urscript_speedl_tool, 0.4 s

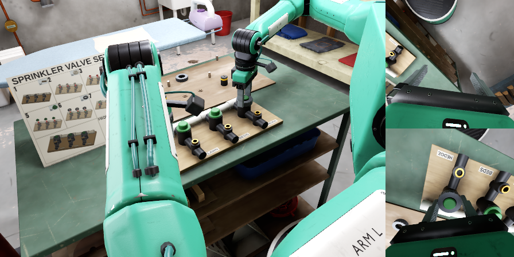R 136 544 865, -1 100 0, -50 0 -87, 55. L -104 389 401, 0 100 0, -37 0 -93, 110. Base. Camera 629, -5 61 79, 100 8 0

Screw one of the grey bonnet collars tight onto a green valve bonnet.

speedl(in_tool([0.000, 0.000, 0.000, 0.00, 0.01, 1.92]), a=5) # right
rq_move(147) # right
speedl(in_tool([0.000, 0.000, 0.000, 0.00, 0.00, 0.00]), a=5) # left
rq_move(0) # left
set_base([0.000, 0.000, 0.000])
